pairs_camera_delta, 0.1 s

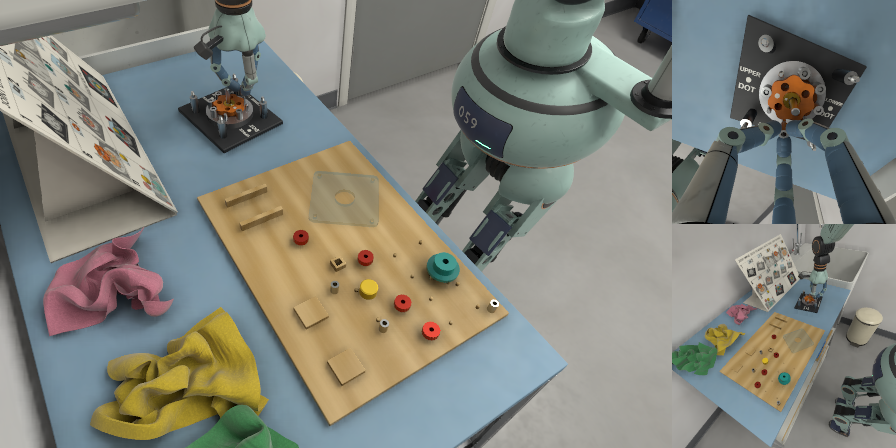R -175 -261 908, -6 64 77, -53 -67 52, 8, tips 0 -12 146, 10 6 146, -11 6 147. Base. Camera 606, 6 -64 -77

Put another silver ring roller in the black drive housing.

position x=-1 y=+1 z=+0 rotation rx=+0.0 ry=-0.3 rz=-0.4 grip=-8 thumb thumb_x=+0 thumb_y=+3 thumb_z=-1 index index_x=-4 index_y=-2 index_z=-2 middle middle_x=+5 middle_y=-3 middle_z=-2
